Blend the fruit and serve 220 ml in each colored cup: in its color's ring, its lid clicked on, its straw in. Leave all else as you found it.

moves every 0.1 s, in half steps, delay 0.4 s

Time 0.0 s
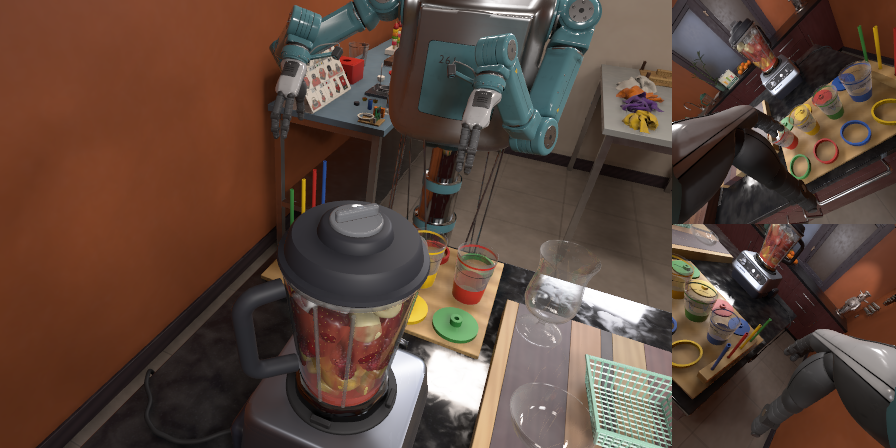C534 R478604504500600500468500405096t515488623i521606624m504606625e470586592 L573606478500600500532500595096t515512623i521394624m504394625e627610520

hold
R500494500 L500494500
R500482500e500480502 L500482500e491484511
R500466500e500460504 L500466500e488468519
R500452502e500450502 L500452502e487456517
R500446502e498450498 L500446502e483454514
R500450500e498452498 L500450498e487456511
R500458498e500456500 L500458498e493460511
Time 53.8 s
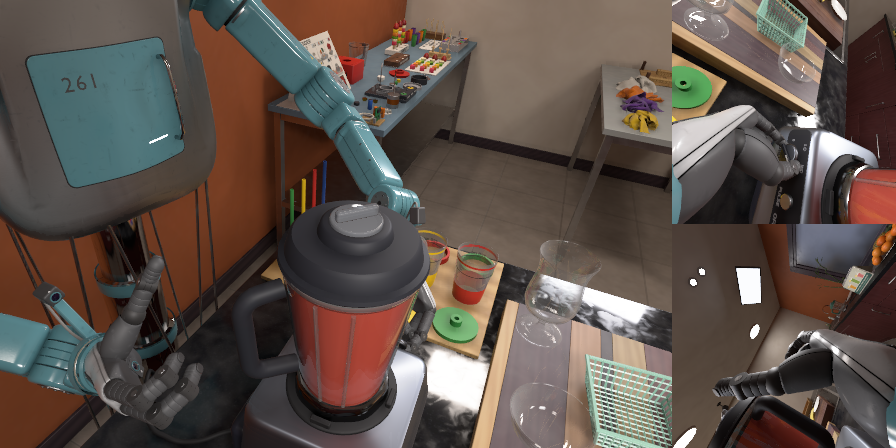C534 R468585328583449522520492402073t571494612i523580605m505584611e359592353 L527634371457533416431428507012t517471623i515433625m507455563e496577474

L502498504520480546500t502477492i504525491
L502498504513488529500
hold
hold
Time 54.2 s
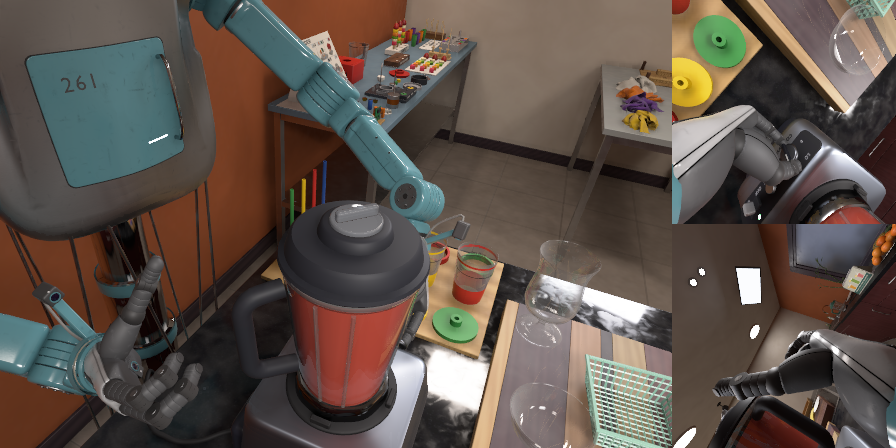C534 R468585328583449521520492402073t571494612i523580605m505584611e359592353 L527634371461531413474406478012t518471623i515433626m507455563e498573465

Lt502478493i504524492
Lt501489497i502512497
Lt500501500i500501500
Li500499500
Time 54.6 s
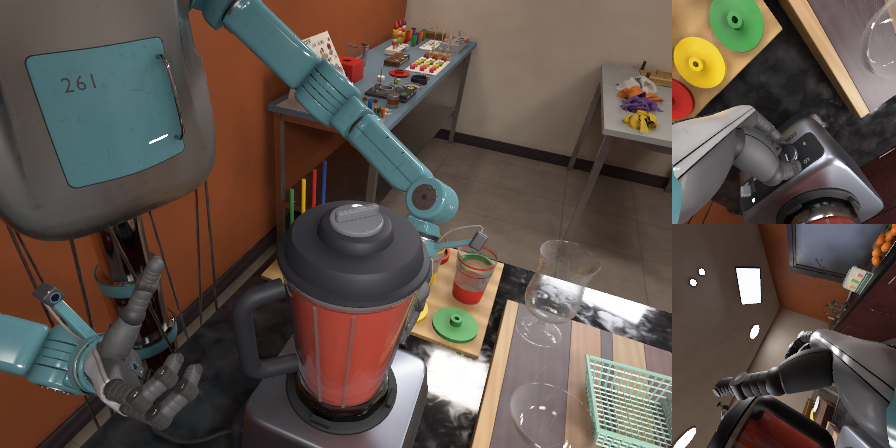C534 R468585328583449521520492402073t571494612i523580605m505584611e359592353 L527633371462531413492405470012t517471623i515433626m507455563e498569457

Lt500502500
Lt500502500i500500499
Lt500503500i500499500
Lt500506500i501496499m500501505
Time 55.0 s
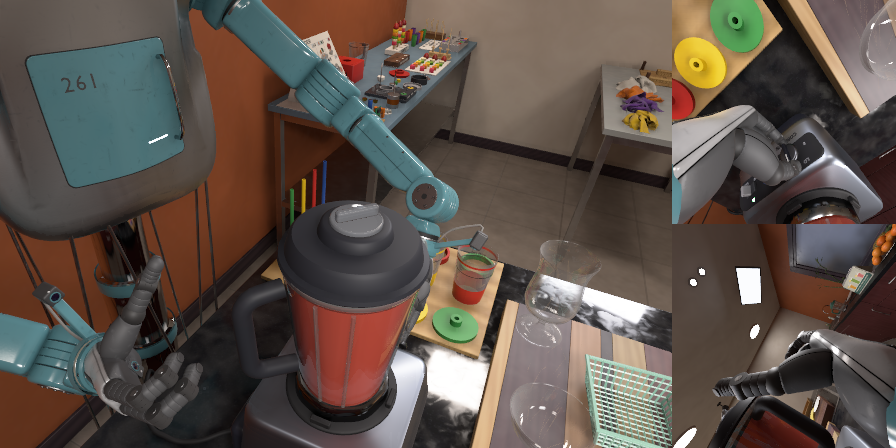C534 R468585328583449522520492402073t571494612i523580605m505584611e359592353 L528633371462531413492405469015t517472624i514430626m507455563e498569457

Lt499505500m500501506
Li501498500m500500506
Lm499500506
Li500501500m499500505
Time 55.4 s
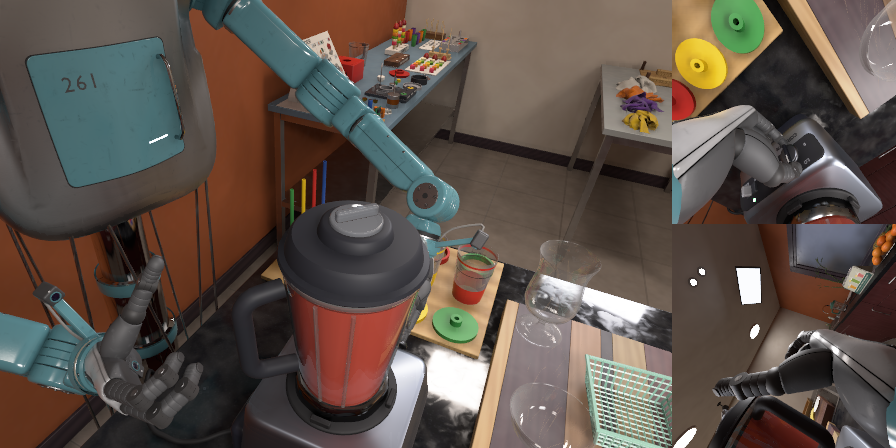C534 R468585328583449522520492402073t571494612i523580605m505584611e359592353 L528633371462531413492405470019t517475624i514428626m507456564e498569457

Lt499501501m500500504
L500500500497504492500m500500502
L500500500492508481500
L502502500485514463500m500500501
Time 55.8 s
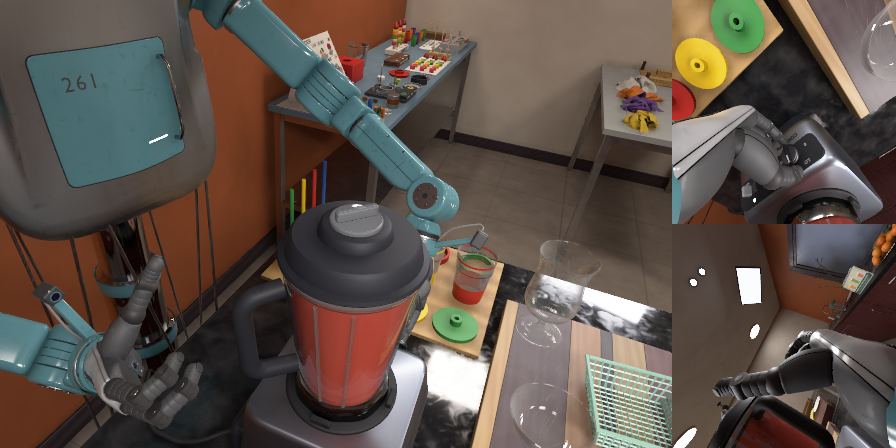C534 R468585328583449522520492402073t571494612i523580605m505584611e359592353 L528633371462531413492405470023t516479624i515426626m506456572e498569457

L500502500477522450500
L500498500473526442500e501518556
L500498500473528440500
L500500500473528440500
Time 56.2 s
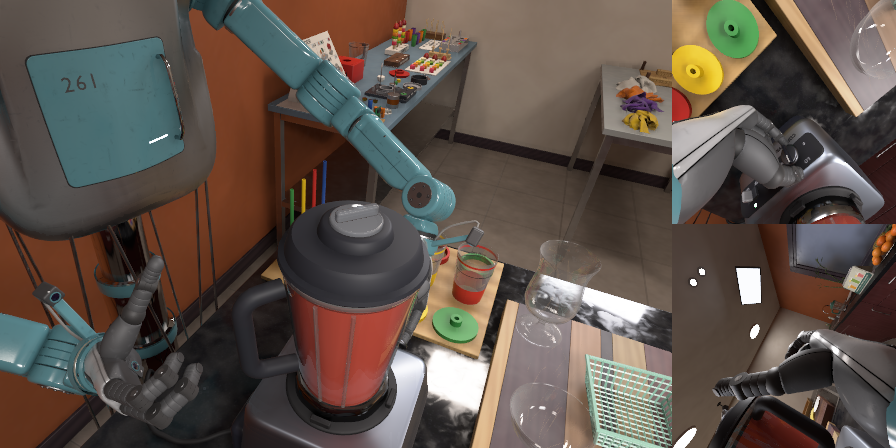C534 R468585328583449522520492402073t571494612i523580605m505584611e359592353 L528633371462532413481405474024t515480625i515426625m506456574e498570460

L500500500473526440500
L500498500475524442500
L500500500475522448500
L500500498478522454500
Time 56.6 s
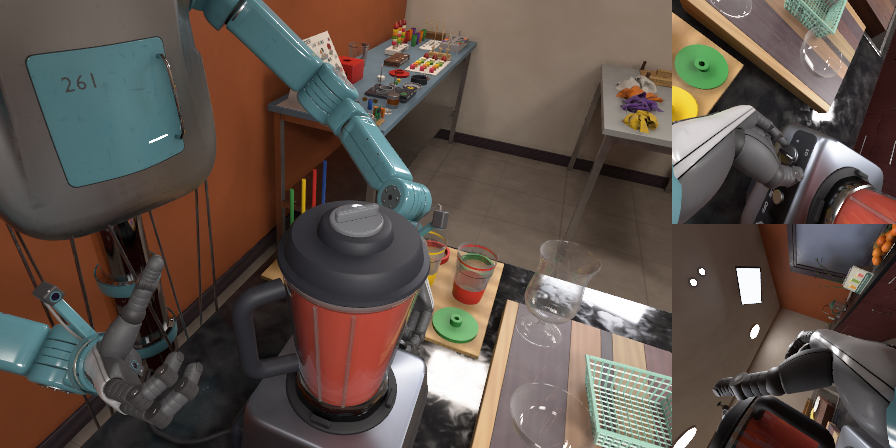C534 R468585328583449522520492402073t571494612i523580605m505584611e359592353 L528633371458533415440420499024t515480625i515426625m506456574e498575471

L500500498480520456500
L502500500482518457500
L500500502482518455500
L500500502480520454500
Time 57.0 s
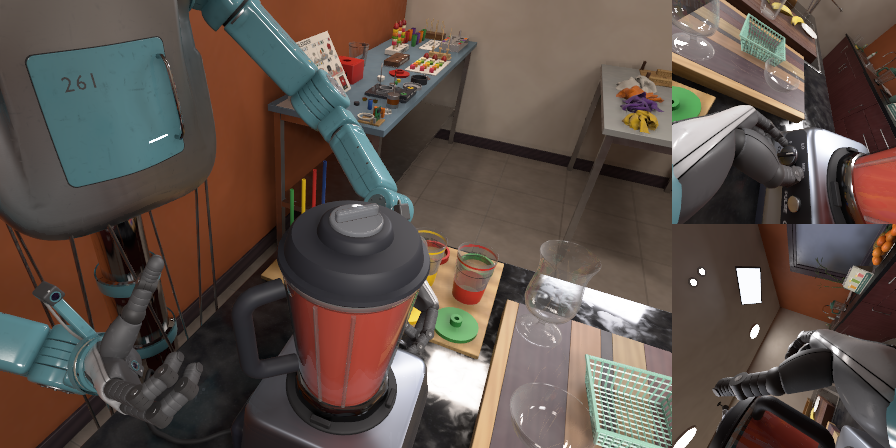C534 R468585328583449522520492402073t571494612i523580605m505584611e359592353 L528633371457534417415453525024t515480625i515426625m506456574e494579476

L500502500480522452500
L500502500482520453500
L500500500484516461500
L500498500490512473500
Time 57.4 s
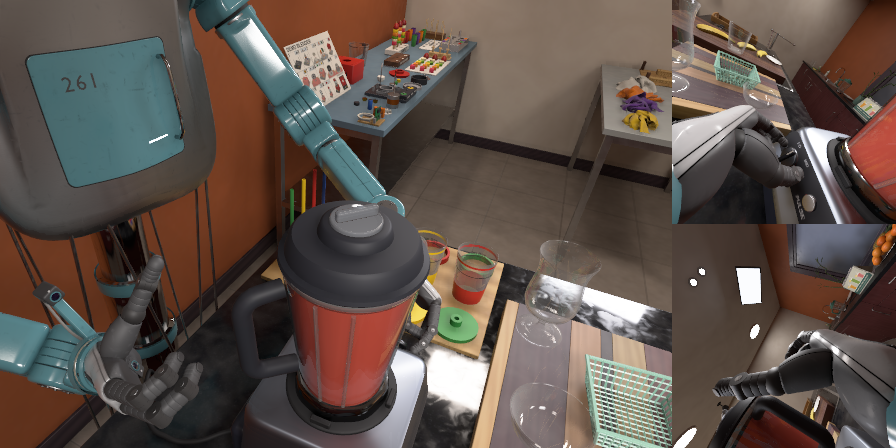C534 R468585328583449522520492402073t571494612i523580605m505584611e359592353 L528633371456537418410486541023t515480625i515426625m506456574e486587474

L498498498495506488500
hold
hold
hold
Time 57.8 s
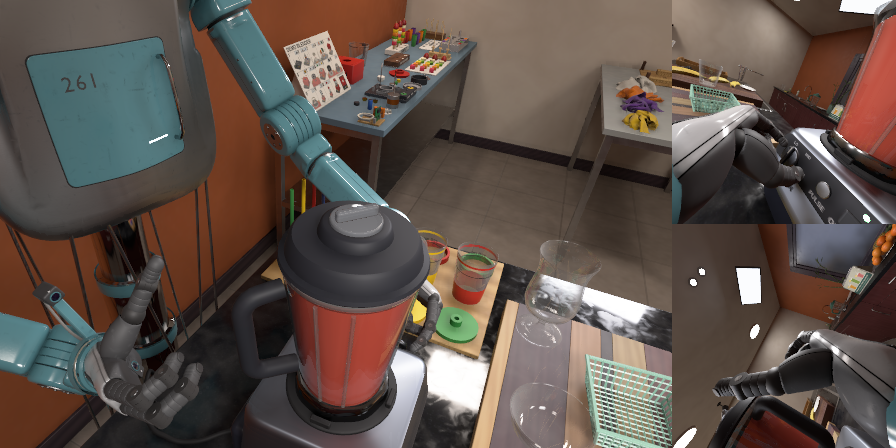C534 R468585328583449522520492402073t571494612i523580605m505584611e359592353 L528633372457539419417518553023t515480625i515426625m506456574e480588464

hold
L502502502
hold
hold
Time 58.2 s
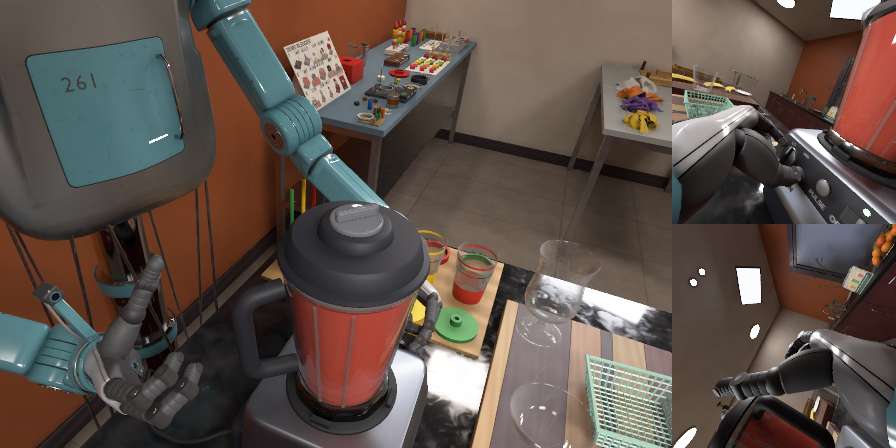C534 R468585328583449522520492402073t571494612i523580605m505584611e359592353 L528633371457539419418521554023t515480625i515426625m506456574e481588462

hold
Lt500495500i500504500
Lt500489500i500509500
Lt500487500i500511500
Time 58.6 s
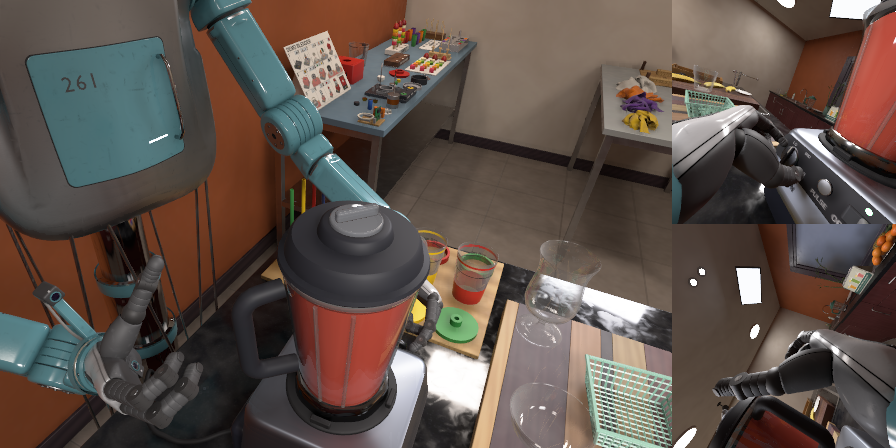C534 R468585328583449522520492402073t571494612i523580605m505584611e359592353 L528633371457539419418521554023t515480625i515426625m506456574e481587462

Lt500495500i500509500
Lt500493497i501507498m500500499
L500500500t502483494i503516495m500500497
Lt502474490i504524490
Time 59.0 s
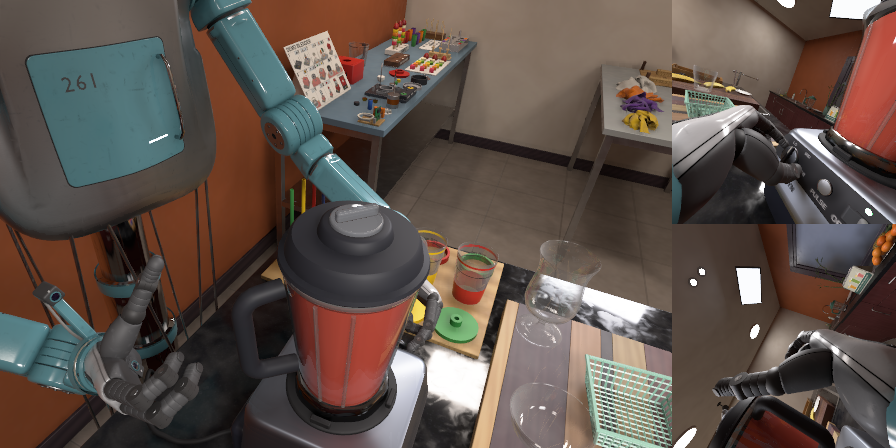C534 R468585328583449522520492402073t571494612i523580605m505584611e359592353 L528633371457539419418521554015t515474625i515431625m506456574e481587462

Lt502475491m500500497
Lt502474491i504525491m500500497
Lm500500497
Lm500500497
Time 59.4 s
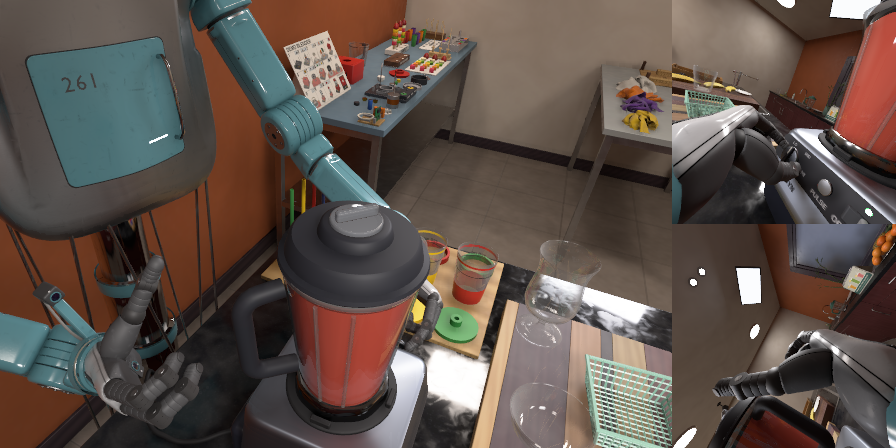C534 R468585328583449522520492402073t571494612i523580605m505584611e359592353 L528633371457539419418521554013t515472624i515433625m506456572e481587462

hold
Lt502479493i501520493m500500497
Lt501487497i500512497m500500497
L500500500502498504500t501488497i500511497m500500497
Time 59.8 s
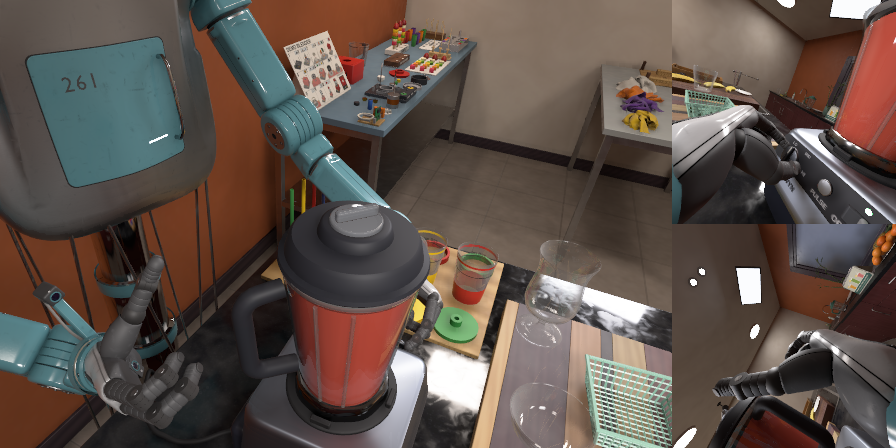C534 R468585328583449522520492402073t571494612i523580605m505584611e359592353 L528633372457539419418521554012t515472624i517434625m507456568e481587463

L500502500507492515500i502512497m500500497
L502502500513486529500t502487497m500499498
L500500500518482541500t502486496i502513496e514502549
L500500500520480546500t502485496m500499499
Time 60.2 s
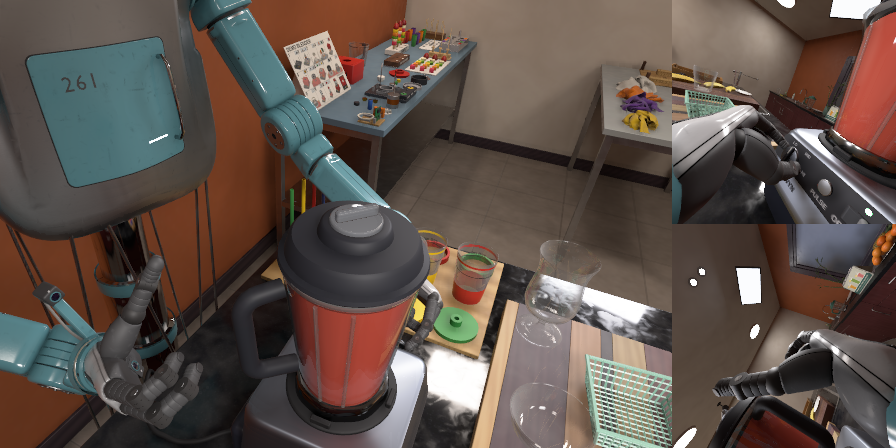C534 R468585328583449522520492402073t571494612i523580605m505584611e359592353 L528633372457539419418521554013t515472624i515433625m507456565e481587463

L500500500520478548500t502484496i501514496
L498500500518478547500t503483495i502516495
L498500500518480545500
L498502500518482545500i503517495
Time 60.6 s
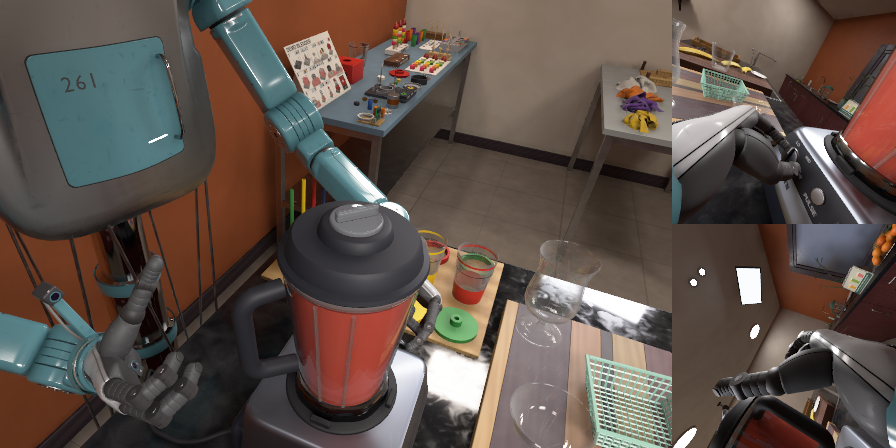C534 R468585328583449522520492402073t571494612i523580605m505584611e359592353 L528633372456538419411495546013t515472624i516433625m507455563e482589469

L498502500520480546500t502483495i503518495
L498500500523478550500i502519495
L498502500525474556500t503480494i502521493
L498502500528472562500t504479493i503523492
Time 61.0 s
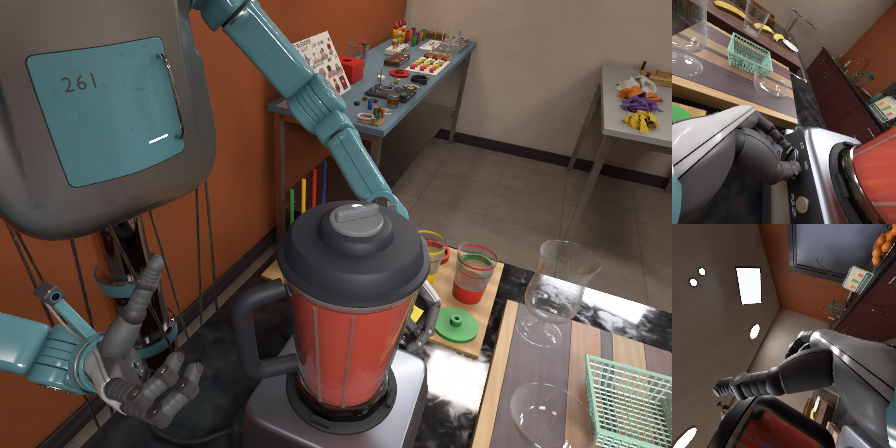C534 R468585328583449522520492402073t571494612i523580605m505584611e359592353 L528633372456535417414456527013t515471624i515433625m507455562e495579476

L498500500528472564500t503477492i504524491
L498500500528472564500t503475491i505526491
L498500500528472564500
L498500498528474562500i504525491
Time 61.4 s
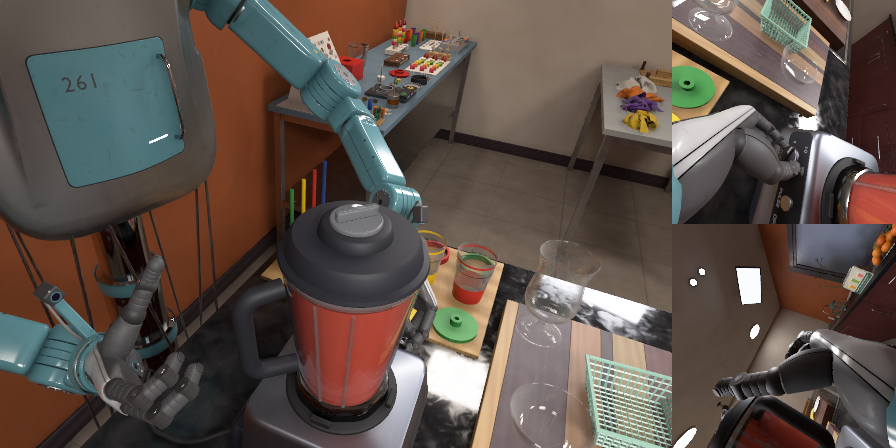C534 R468585328583449522520492402073t571494612i523580605m505584611e359592353 L528633372458533415432427506012t515471624i515433625m507455562e499574475

L498498498523478550500
L498498498515484535500
L498498498508492519500
hold
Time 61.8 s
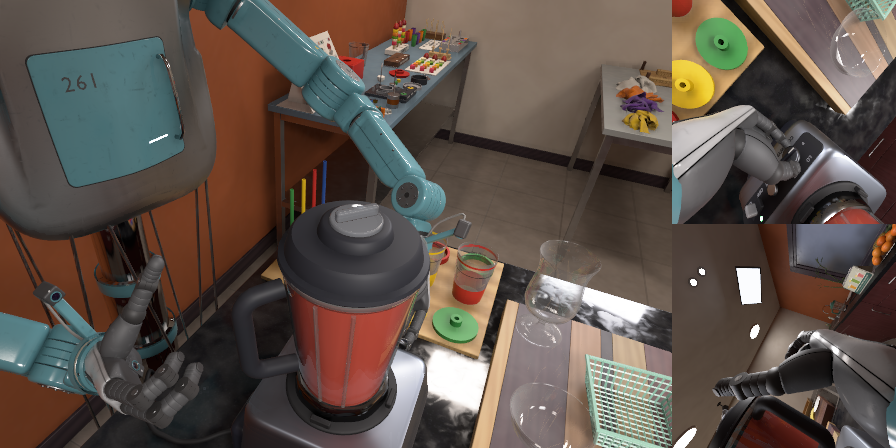C534 R468585328583449522520492402073t571494612i523580605m505584611e359592353 L528634372461531413475406478012t515471624i519434625m507455562e500570466

hold
Lt503480494i501519494m500500501
Lt502487497i500512497
Lt501496499i500504499
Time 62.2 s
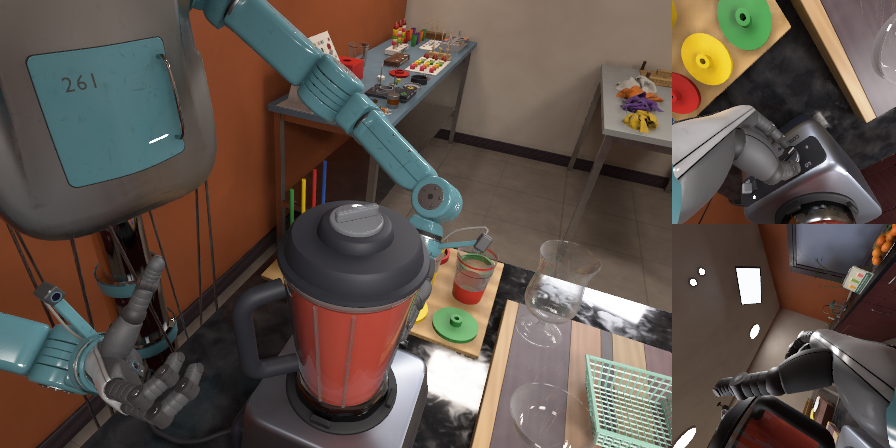C534 R468585328583449522520492402073t571494612i523580605m505584611e359592353 L528634372463531413499406467012t515471624i517434625m507455562e499567455

Lt500501500i501500500m500500499
Li501499500m500500499
Lt500502500i501499500
Lt500502500i501499500
Lt500507500i500496500m500501502
Li499494500m500501506
Lm500500507
Li499499500m500500506
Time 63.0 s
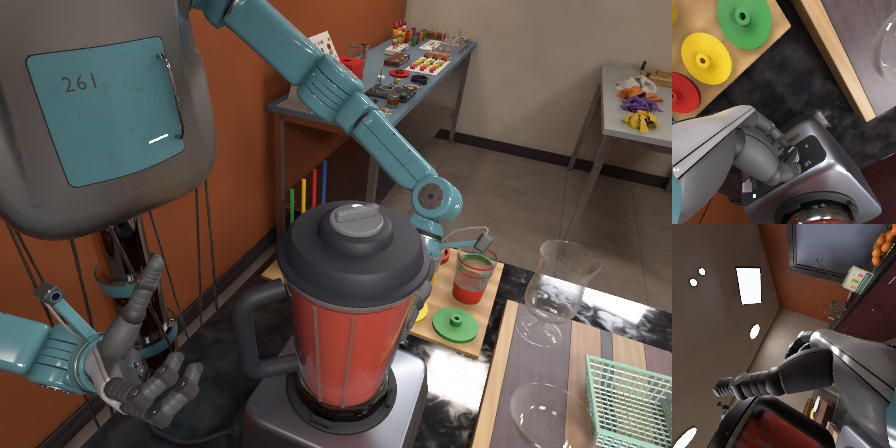C534 R468585328583449522520492402073t571494612i523580605m505584611e359592353 L528633372463531413499406467016t515474624i517430626m507455562e499567455

Lm500500506
hold
L502500504m500500503
L510492521500502496500
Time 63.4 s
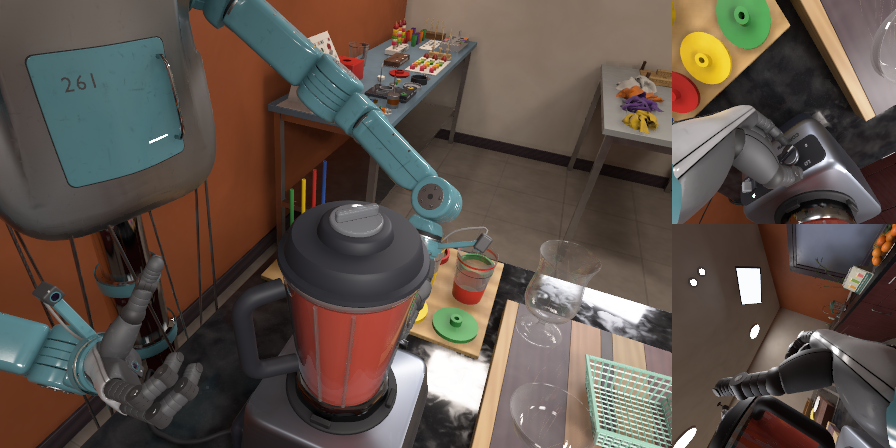C534 R468585328583449522520492402073t571494612i523580605m505584611e359592353 L528633372463531413499406467024t515479624i516425626m507456568e499567455

L515484537497504494500
L513488531498502496500
Lm500500501
hold
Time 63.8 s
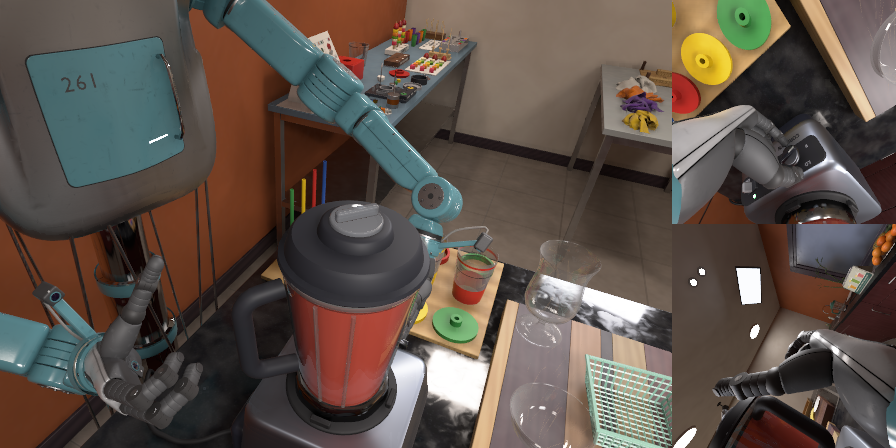C534 R468585328583449522520492402073t571494612i523580605m505584611e359592353 L529633373463531413497406467024t515480624i516426626m507456573e500567458

hold
hold
hold
L481500510500500498500t500495500i499506500e509502533
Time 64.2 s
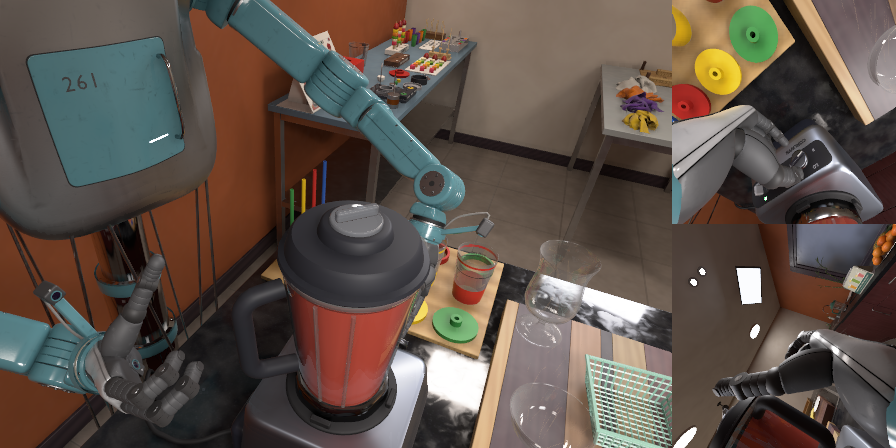C534 R468585328583449522520492402073t571494612i523580605m505584611e359592353 L530631377462531413496405468024t515480624i516426626m507456574e501567463

L459500518500502496500
L450502523498502496500t500495500i500506500
L450500521498502496500t500496500i500507500
L450500521498502498500t500496500i501507500
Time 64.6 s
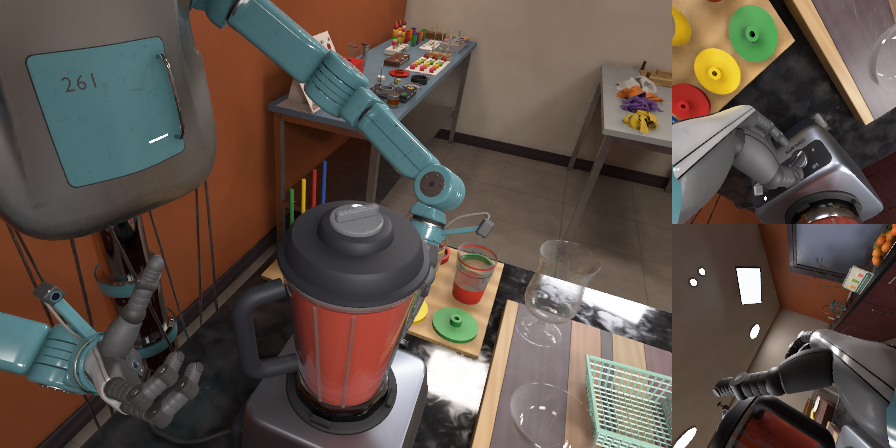C534 R468585328583449522520492402073t571494612i523580605m505584611e359592353 L529631378463531413495405468023t515479624i515427626m507456574e502567466

L451500518498502498500t500496500i501507500
L452502520498502496500t500496500i501507500
L450500521498502496500t500496500i501507500
L450498521498502496500t499496500i500507500
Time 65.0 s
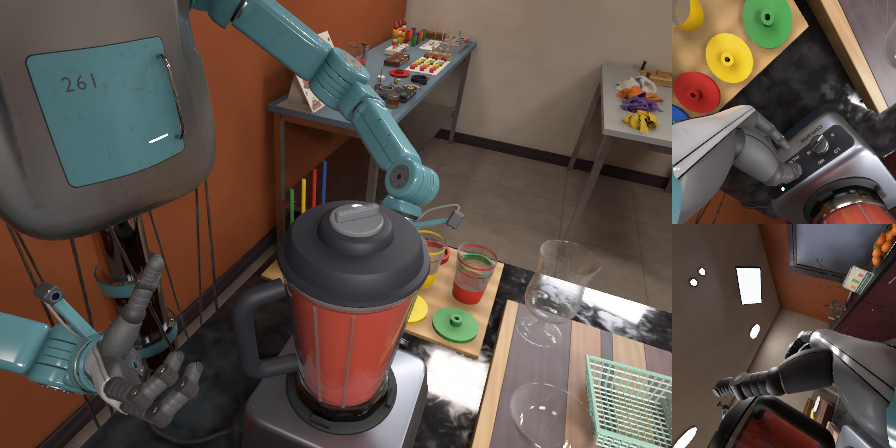C534 R468585328583449522520492402073t571494612i523580605m505584611e359592353 L519631382462531413492405469014t515474624i515435626m507456574e503569476

L451500518t500495500i501507499e501496530
L462506503500502498500t500495500
L473510488t500495500i500504499
L482512480t500495500
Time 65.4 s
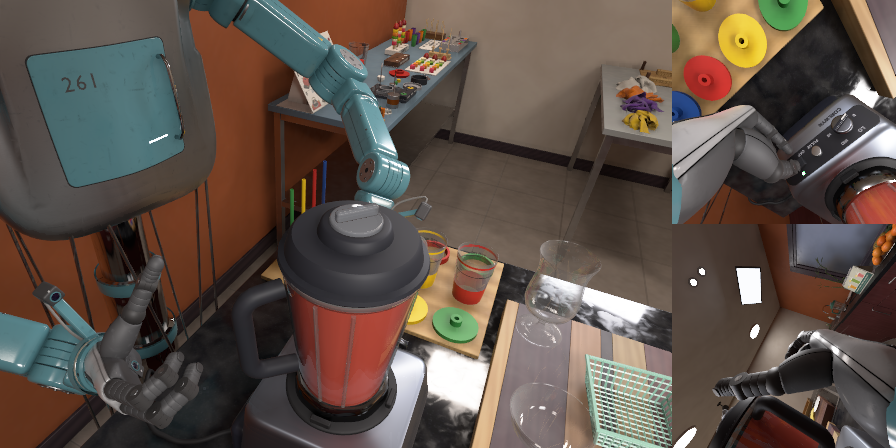C534 R468585328583449522520492402073t571494612i523580605m505584611e359592353 L507631387462531413488405471004t515469624i516444626m507456574e502570487

L488510477t500495500i500501500
L495506484t500495500
L499502492t500496499i500503499
L508500495t501486495i502515495m500500498
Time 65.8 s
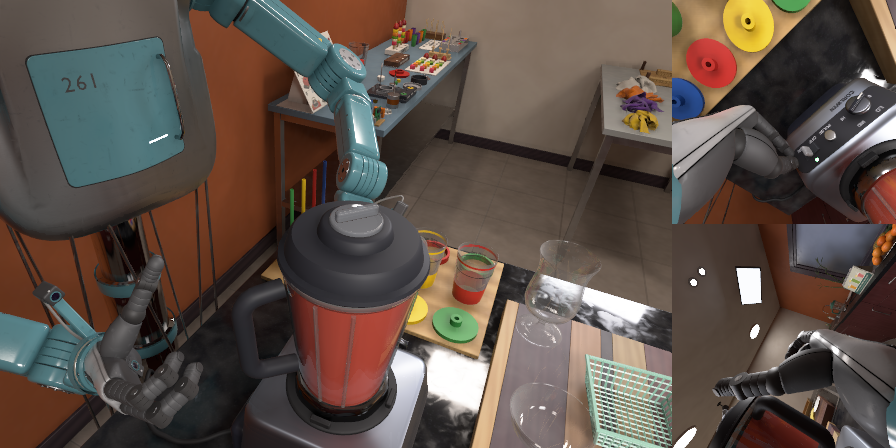C534 R468585328583449522520492402073t571494612i523580605m505584611e359592353 L501633386462532413487405471000t515464625i517449625m507456574e502570488

L514500495t502482492i504519492m500500497
L516500495t501491497i502510497m500500497
L515500493t501497499i501503499m500500497
L513500493t501498499m500500497
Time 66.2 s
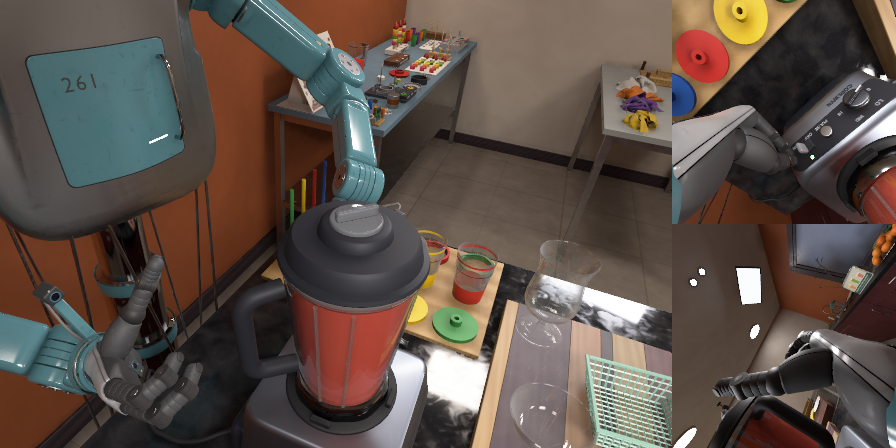C534 R468585328583449522520492402073t571494612i523580605m505584611e359592353 L500634383462531413487405471000t515460625i517449626m507456574e501571485

L516498495t502485494i503515494m500500497
Lt504473487i506529485m500500497
Lt505468483i505535479m500500497
L508492499m500500497
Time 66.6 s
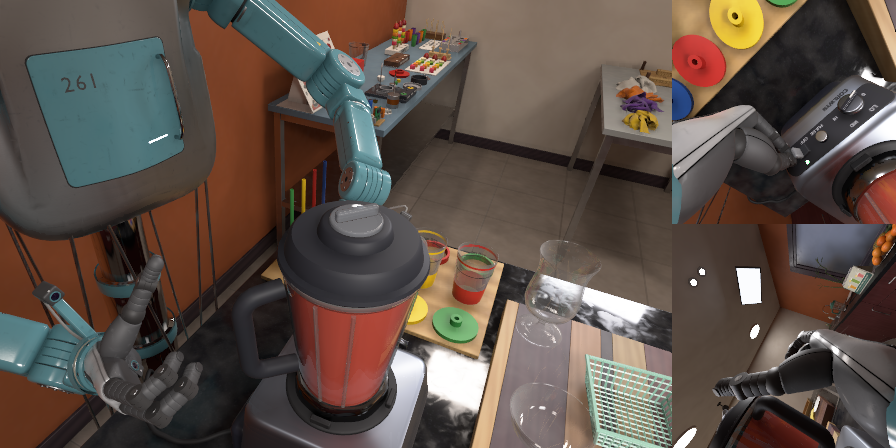C534 R468585328583449522520492402073t571494612i523580605m505584611e359592353 L502634382461532413488405471000t515460624i517449626m507456571e501571483

L499490508t508472485m500500497
L500484524t509474486m500500497
L505480536t510480489i505523485m500499498
L502490528t509483491i503514490m500500498
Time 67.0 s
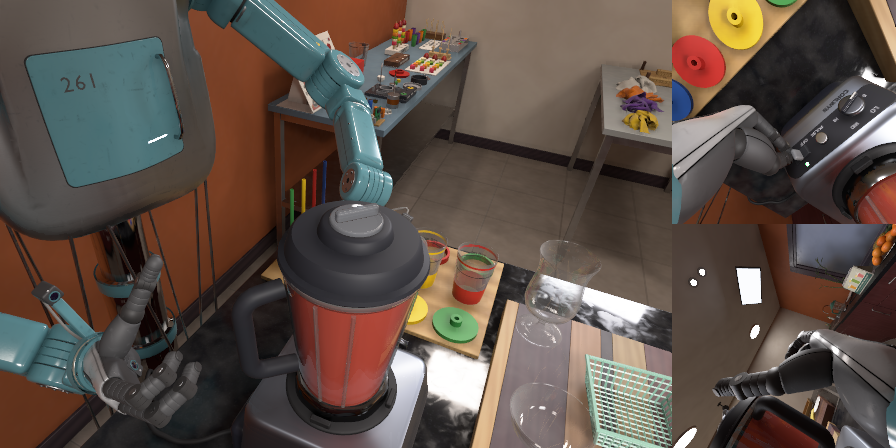C534 R468585328583449522520492402073t571494612i523580605m505584611e359592353 L503635382461532413488405471000t510454622i518450625m507456567e501572483

hold
Lt507494498i501503498m500500498
L500500500t508493497i502504498m500499497
L498502500t506499501i501498501
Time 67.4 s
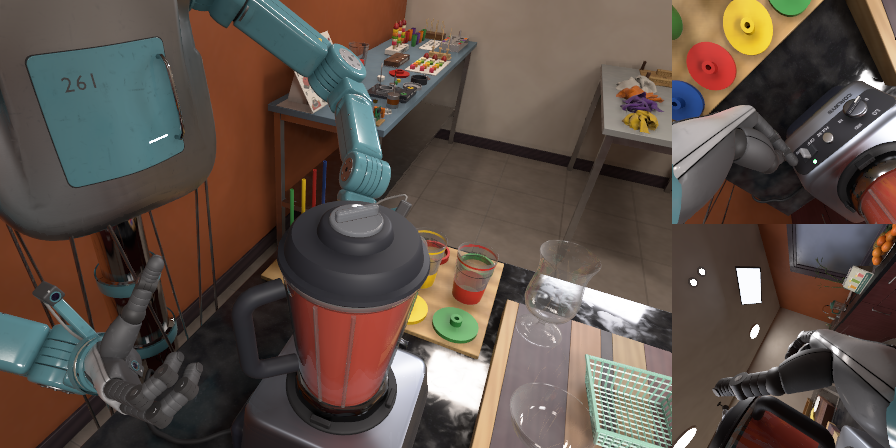C534 R468585328583449522520492402073t571494612i523580605m505584611e359592353 L503632387462532413487405471000t509445618i520466618m507455564e502570488

L494512497t505506504i500492503m500499497
L487522491t505510506i500488504m500501499
L484520483i499489503m500502502
L486514477t503508504m500502505
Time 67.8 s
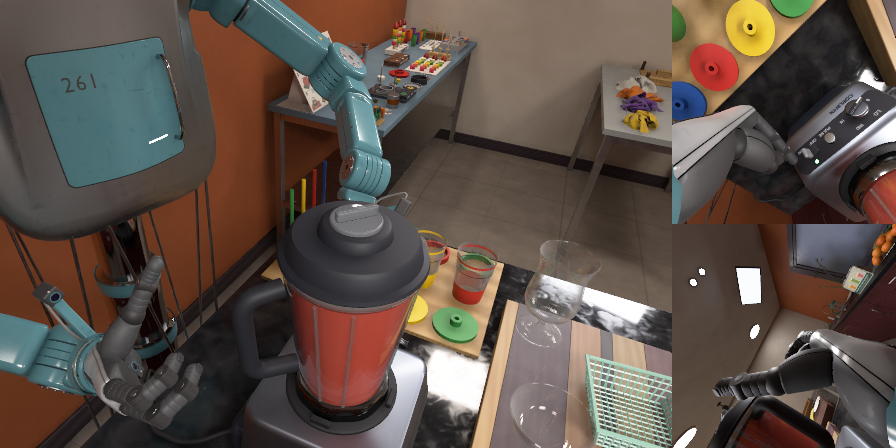C534 R468585328583449522520492402073t571494612i523580605m505584611e359592353 L503631388462532413487405471000t509446618i519463620m507454562e502570489

L492508481m500502505
L499504488i501494503m500501504
L505502493i501494503m500501503
L509500493t503507502
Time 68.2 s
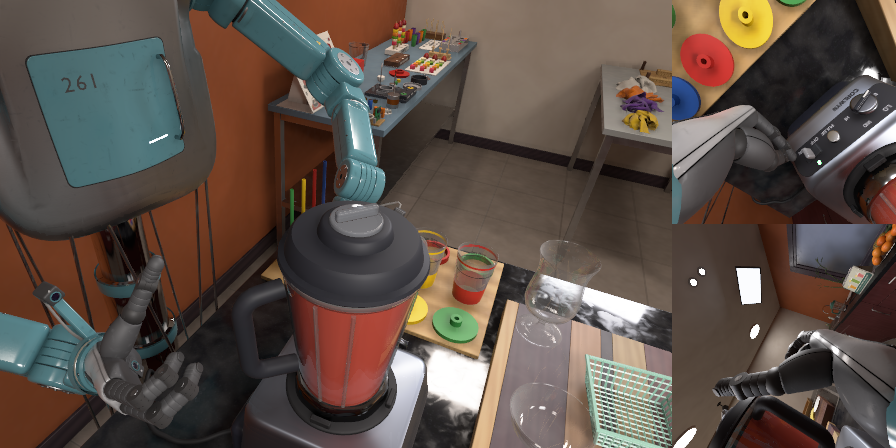C534 R468585328583449522520492402073t571494612i523580605m505584611e359592353 L500635385462531413487405471000t509450622i520458621m507455563e501572486

L513498493m500500502
L514500495i501495502
L512500497t502506502
L510500495i501494503
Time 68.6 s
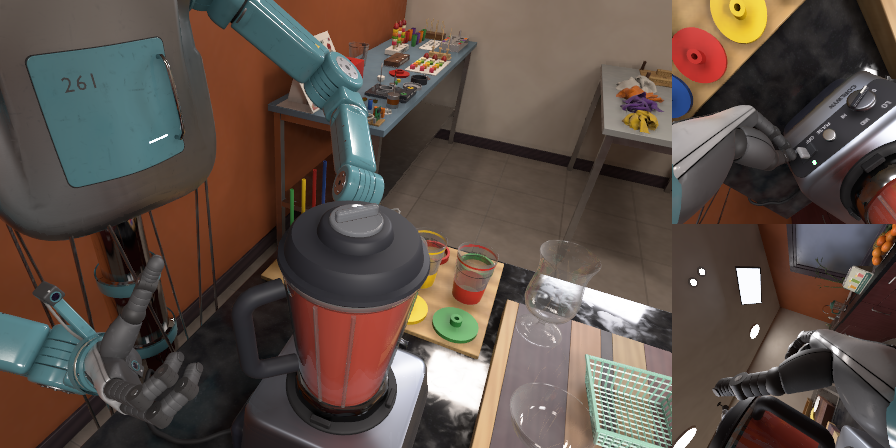C534 R468585328583449522520492402073t571494612i523580605m505584611e359592353 L500636383462532413487405471000t509451622i520456621m506456566e500573484

L510498495i501494503
hold
Li502494503
L510500495t502505501
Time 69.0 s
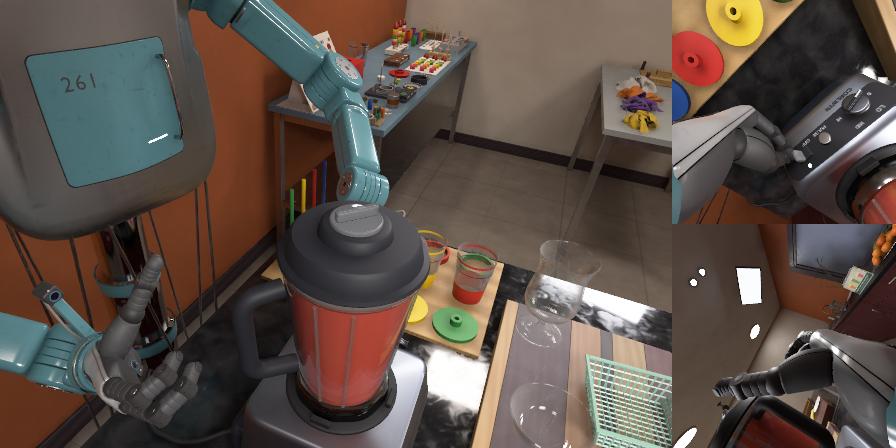C534 R468585328583449522520492402073t571494612i523580605m505584611e359592353 L502636382461532413487405471000t509453622i520457621m506456567e500573483

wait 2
L500498500i501493503e505492506
L493496507
L491492507i501494502
L491490507
L496490502t501496499i501504498m500500501
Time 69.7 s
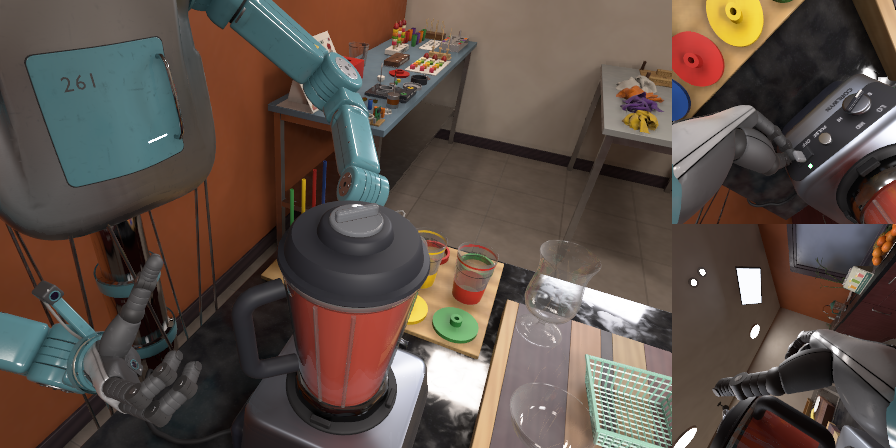C534 R468585328583449522520492402073t571494612i523580605m505584611e359592353 L502636382462532413487405471000t509455622i521457621m506456568e501572483

L502494500t502483492i502518491
L508498495t504472485i505527484m500500499
L514500495t505477488i507522487m500500497
L513500493t504491496i505506496
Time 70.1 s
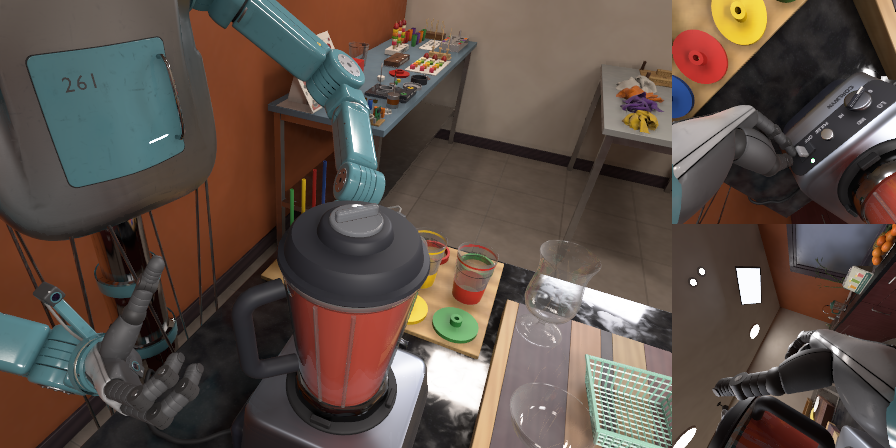C534 R468585328583449522520492402073t571494612i523580605m505584611e359592353 L500635383462531413487405471000t510457623i522451624m506456568e501571485

L514500495t503502502i504492505m500500497
L511500493t502509505i502485509m500500497
L513502493t502512506i503482509
hold
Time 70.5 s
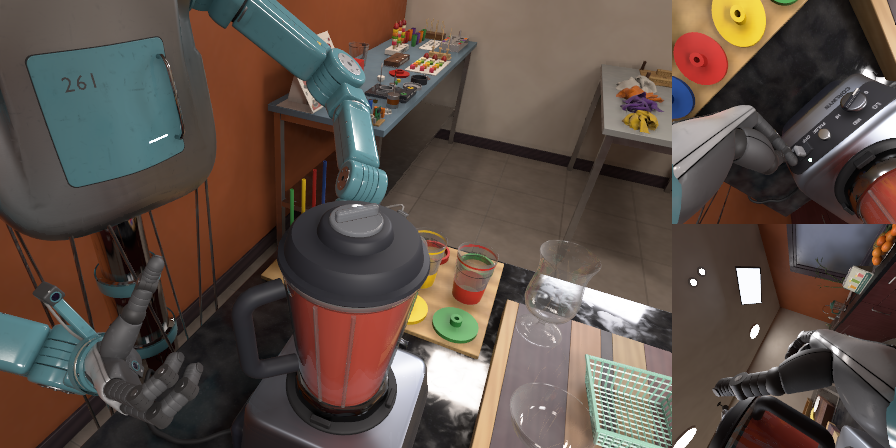C534 R468585328583449522520492402073t571494612i523580605m505584611e359592353 L502634383462531413487405471000t508445617i521468615m506455567e502571484

Lm500501501
Lm500501502
Lt501504501m500501503
hold
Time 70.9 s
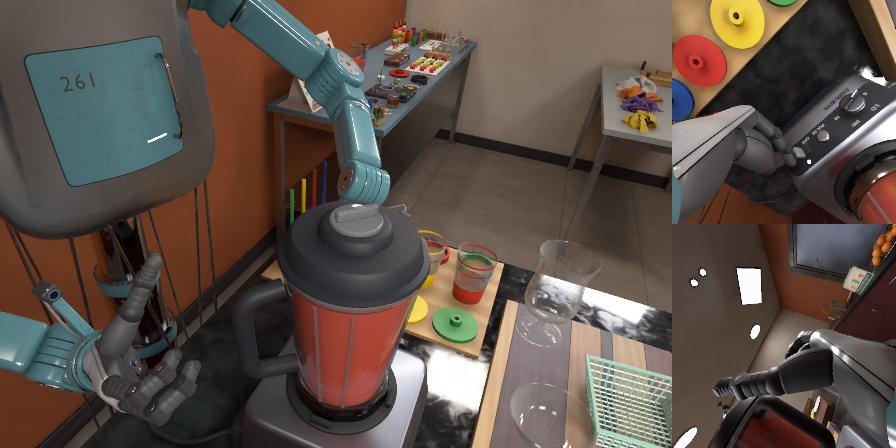C534 R467585329583449522520492402073t571494612i523580605m505584611e359592353 L502634383461531413487405471000t508450620i518467616m506455564e501571483

Lt503490496i503503499m500500502
R506500499 L504500498t505484493i503511495m500500501
R527500510 L503494506t505493497i500503500m500500502
R550498524500498500500 L500488520t503515503i499487505m500501504
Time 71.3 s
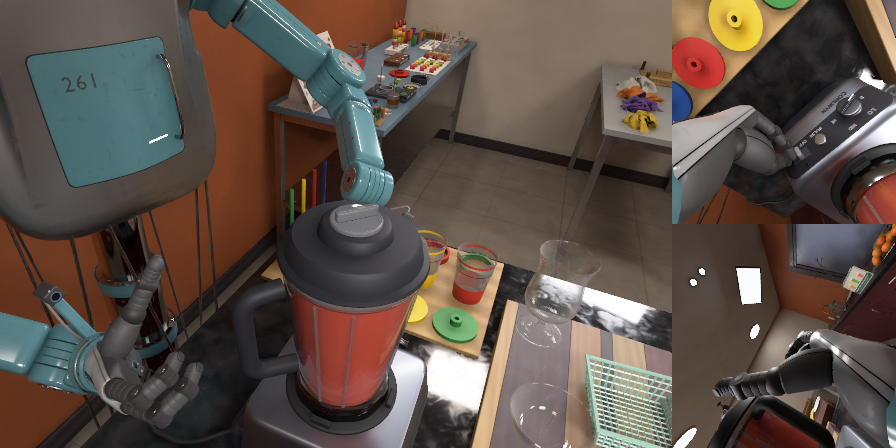C534 R468585328583449522520492402073t571494612i523580605m505584611e359592353 L503634382462532413487405471000t508456623i521458620m506456566e502571483

R563496535 L503486538t502527505i498471506m500501505
R568496538 L512482547t503526505m500500505
R557498533 L516480547t503518503i496480502
R543500526 L516482541t502507501
